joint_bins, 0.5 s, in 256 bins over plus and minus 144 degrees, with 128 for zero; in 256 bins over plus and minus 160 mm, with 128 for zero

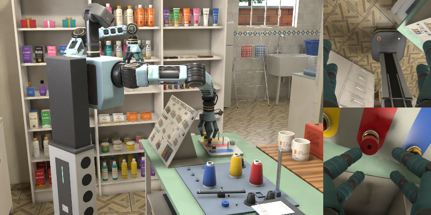R joints 97 57 -124 84 97 -62 137, 501 -367 87, 0 0 -100, -38 -92 0, 36, tips 18 -26 131, 19 26 131, -19 26 131, -19 -26 131. L joints 129 34 -107 89 -59 97 -38, 472 147 417, 0 0 -100, 0 -100 0, 112, tips 19 66 131, 19 -66 131, -19 -66 131, -19 66 131. Torso joints 735. Base. Camera -1008 -1306 672, 75 62 -24, 64 -77 -1

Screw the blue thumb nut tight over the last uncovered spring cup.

133 147 129 135 123 123 113 84 128 128 128 128 128 128 128 128 128 128 128 128 128 128 128 128 128 128 128 255 128 128 128 128 128 128 128 128 128 128 128 128 128 128 128 128
